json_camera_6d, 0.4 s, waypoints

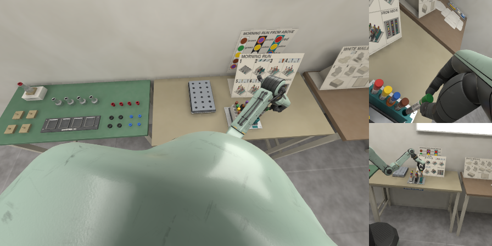R 483 -85 779, 0 44 90, 99 -11 6, 5, tips 20 39 148, 21 73 150, 8 53 85, -13 49 75. Base. Camera 853, 0 -43 -90
{"arm": {"position": [0.483, -0.085, 0.779], "rotation": [-0.122, -0.892, 0.436, 0.993, -0.107, 0.057], "gripper": 0.005, "thumb": [0.020, 0.039, 0.148], "index": [0.021, 0.073, 0.150], "middle": [0.008, 0.053, 0.085], "ring": [-0.013, 0.049, 0.075]}, "base": [0.000, 0.000, 0.000]}

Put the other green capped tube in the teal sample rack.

{"arm": {"position": [0.483, -0.079, 0.792], "rotation": [-0.122, -0.892, 0.436, 0.993, -0.110, 0.052], "gripper": 0.001, "thumb": [0.020, 0.042, 0.148], "index": [0.021, 0.071, 0.150], "middle": [0.008, 0.053, 0.085], "ring": [-0.013, 0.049, 0.075]}, "base": [0.000, 0.000, 0.000]}
